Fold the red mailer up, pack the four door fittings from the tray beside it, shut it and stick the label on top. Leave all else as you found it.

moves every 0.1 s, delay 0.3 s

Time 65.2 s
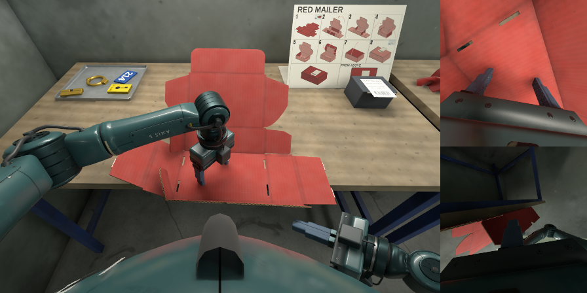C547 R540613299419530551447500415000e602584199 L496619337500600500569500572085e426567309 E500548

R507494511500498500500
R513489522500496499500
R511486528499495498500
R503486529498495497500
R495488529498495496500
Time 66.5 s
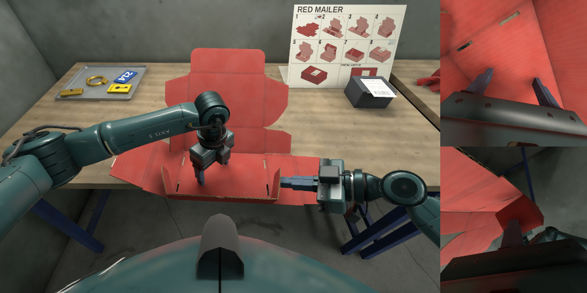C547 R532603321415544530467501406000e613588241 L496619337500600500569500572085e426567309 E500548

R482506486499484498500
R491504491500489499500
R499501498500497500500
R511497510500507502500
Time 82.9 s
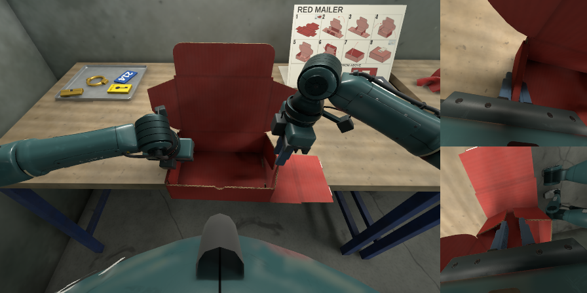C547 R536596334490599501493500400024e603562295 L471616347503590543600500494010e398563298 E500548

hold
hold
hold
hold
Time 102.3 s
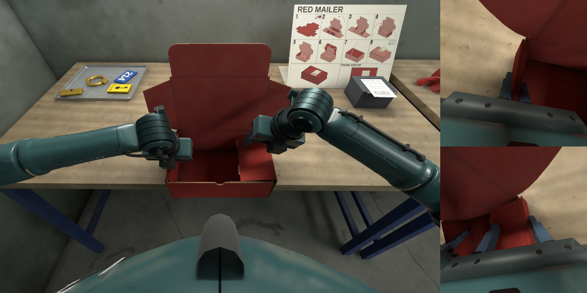C547 R525602348482589543598520500063e597576290 L470616347501590543600501497009e398563298 E500548

R499507500500500498500
R500502500
hold
R501501500500500500490
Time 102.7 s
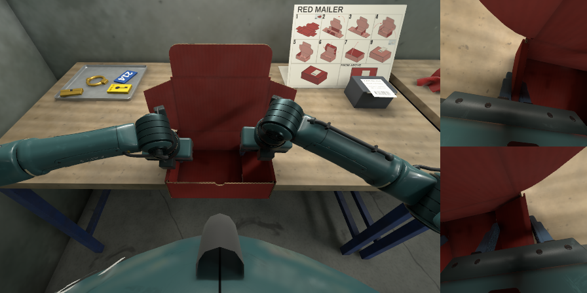C547 R524608348495590543600506499063e593577292 L470616347501590543600500496009e398563298 E500548

R504505500500500500490
R508510500499500500490
R509513500499500500460
R510512500500500500460
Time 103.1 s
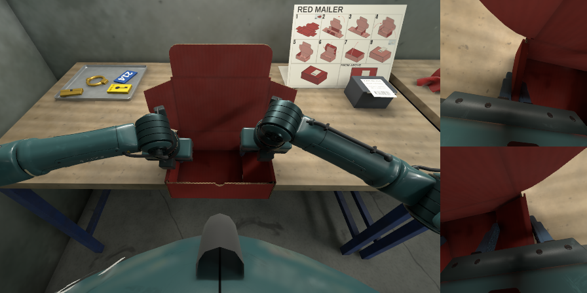C547 R525609348496590543600505499056e593577292 L470616347501590543600500496009e398563298 E500548

R509508500500500500460
R507506500500500500467
R505505500
R504505500
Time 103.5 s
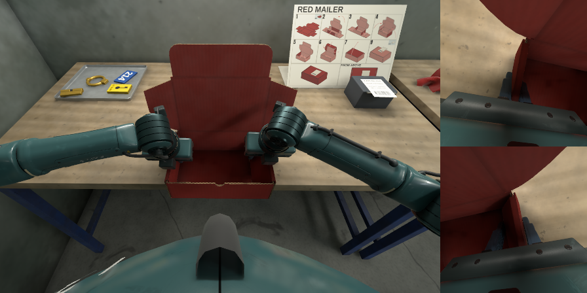C547 R528613348495590543600506499029e596578289 L470616347501590543600500496009e398563298 E500548

R503505500
R503504500
R503503500
hold
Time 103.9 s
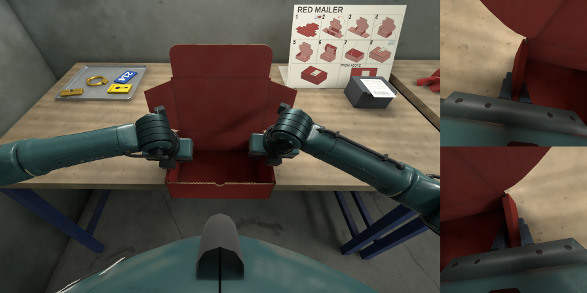C547 R529613348493590543600508499020e597578288 L470616347501590543600500496009e398563298 E500548

R501503500
hold
hold
hold
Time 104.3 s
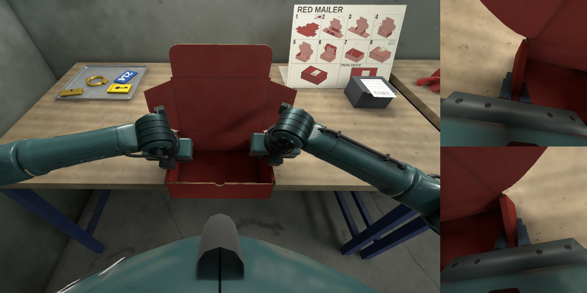C547 R530613348494590543600507499014e598578288 L470616347501590543600500496009e398563298 E500548

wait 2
R500501500499499498500
R500500500499499497500
R500499501500499497500
R500498501500499498500
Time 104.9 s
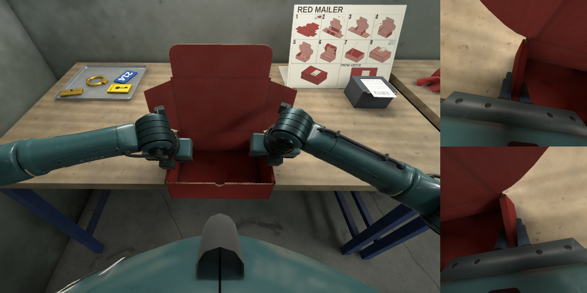C547 R530613348496590543600505499013e597578289 L470616347501590543600500496009e398563298 E500548

hold
hold
hold
R500499500500499502507
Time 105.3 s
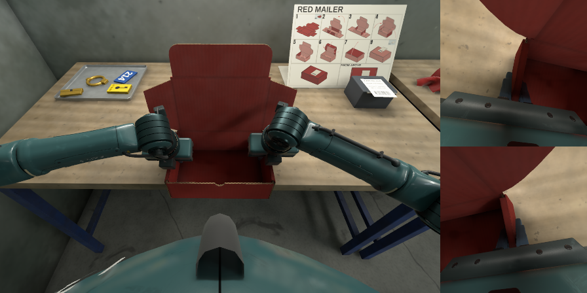C547 R531613348500591542600501499010e596577290 L470616346501590543600500497009e398563297 E500548

R501501500
R501506499
R500511499
R500516499500499500500
R500520499500499500507
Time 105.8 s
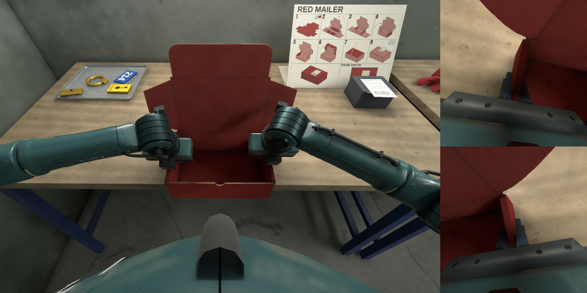C547 R531613348499591542600501499010e596578290 L470616347501590543600500497009e398563298 E500548

R501521499499499499500e501503497
R501520499
R501520499
R501520499
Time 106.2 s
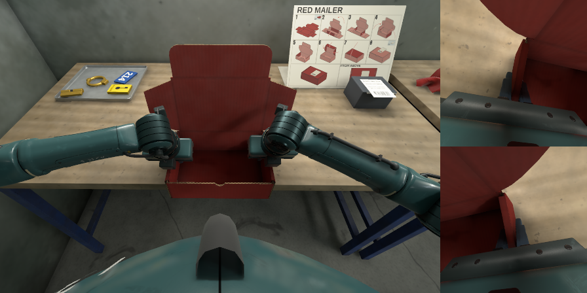C547 R531615349499590544600501499011e596578290 L470616347501590543600500497009e398563298 E500548

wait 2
R501514499499500500490
R501508499
R502503499
R502498499499500501500
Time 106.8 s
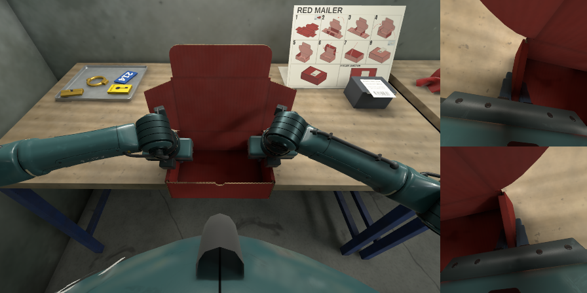C547 R531615349499590543600501499010e596578290 L470616347501590543600500497009e398563298 E500548

R502497500
hold
R500498500
hold
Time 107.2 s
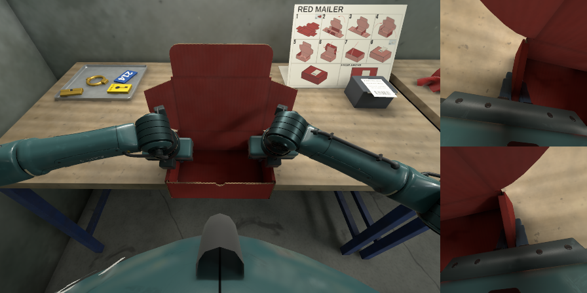C547 R531615348501590543600500499009e596578289 L470616346502590543600500496009e398563298 E500548

R500499500500499503507
hold
R501500500
R501503500500499503507
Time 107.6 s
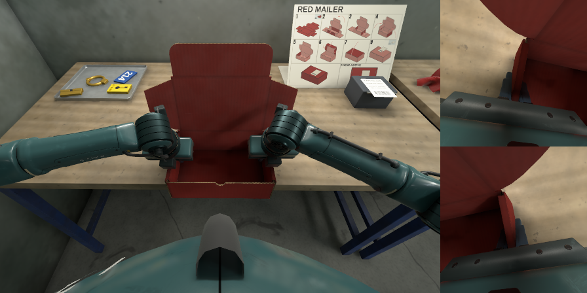C547 R531614348501590543600500499009e596578290 L470616346502590543600500496009e398563298 E500548

R501506500500499502500
R501509500500499501500
R501513500
R501516500500499500500
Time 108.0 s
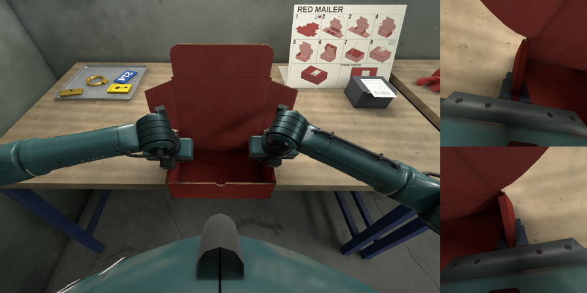C547 R531615348500591542600501499010e596578289 L470616347501590543600500497009e399563298 E500548

R501518500
R501518500
hold
hold
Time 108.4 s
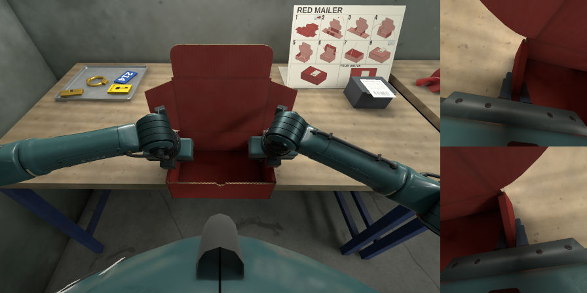C547 R531615349500591543600500499010e596578290 L470616347501590543600500497009e399563298 E500548

hold
hold
R502518500500499498516
R504517500500499496500
